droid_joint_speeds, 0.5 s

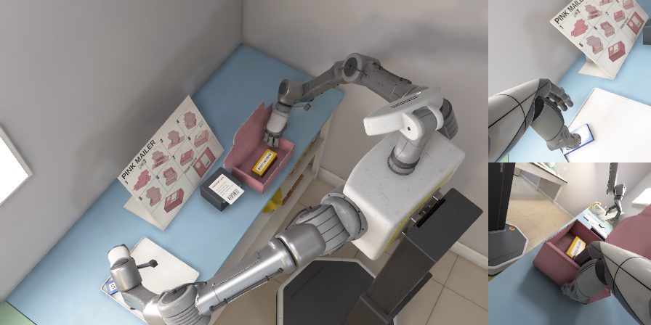R joints 64 31 -126 49 2 50 45, 600 -154 805, -2 7 -100, -31 95 7, 5, tips 16 37 134, 25 58 135, 7 57 135, -11 56 132. L joints 27 83 -77 76 -8 11 94, 535 608 902, 0 -1 -100, -98 20 0, 57, tips 13 -14 134, 25 -87 135, 6 -88 135, -11 -88 132. Torso joints 890. Base. Camera -158 733 2527, 38 -36 -85, -68 -74 1

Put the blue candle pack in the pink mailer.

[0.00, 0.00, 0.00, 0.00, 0.00, 0.00, 0.00, 1.00, 0.000, 0.002, 0.000, 0.000, 0.000, 0.000, 0.000, 0.000, 0.000, 0.000, 0.000, 0.000, -0.06, -0.15, 0.06, -0.40, 0.08, 0.28, -0.20, 0.45, 0.000, 0.000, 0.000, 0.000, 0.000, 0.000, 0.000, 0.000, 0.000, 0.000, 0.000, 0.000, 0.000, 0.000, 0.000, 0.000]
